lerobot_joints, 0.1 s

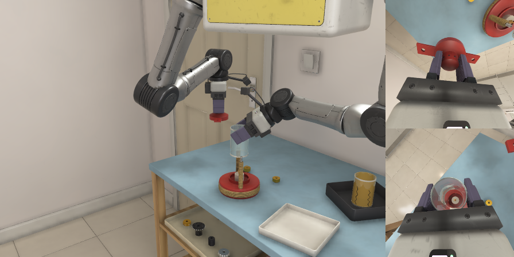R joints 18 -2 -77 83 66 -56 115, 167 236 194, -47 67 -57, 82 57 0, 57. L joints -19 19 17 120 24 -105 124, 276 401 223, 0 0 -100, -78 -62 0, 32. Torso joints 666. Base. Camera -713 -417 598, 68 65 -33, 69 -73 -3
{"right_j1.pos": 18.0, "right_j2.pos": -1.6, "right_j3.pos": -77.2, "right_j4.pos": 82.7, "right_j5.pos": 65.6, "right_j6.pos": -56.3, "right_j7.pos": 115.0, "right_grip.pos": 61, "left_j1.pos": -18.7, "left_j2.pos": 19.0, "left_j3.pos": 16.6, "left_j4.pos": 119.7, "left_j5.pos": 23.6, "left_j6.pos": -104.7, "left_j7.pos": 124.0, "left_grip.pos": 34, "t1.pos": 666.2, "forward.pos": 0.0, "left.pos": 0.0, "turn_left.pos": 0.0}

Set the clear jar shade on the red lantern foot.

{"right_j1.pos": 16.6, "right_j2.pos": -2.8, "right_j3.pos": -76.8, "right_j4.pos": 75.1, "right_j5.pos": 68.2, "right_j6.pos": -53.7, "right_j7.pos": 107.5, "right_grip.pos": 57, "left_j1.pos": -18.7, "left_j2.pos": 19.0, "left_j3.pos": 16.6, "left_j4.pos": 119.7, "left_j5.pos": 23.7, "left_j6.pos": -104.8, "left_j7.pos": 124.0, "left_grip.pos": 26, "t1.pos": 666.2, "forward.pos": 0.0, "left.pos": -0.1, "turn_left.pos": 0.0}
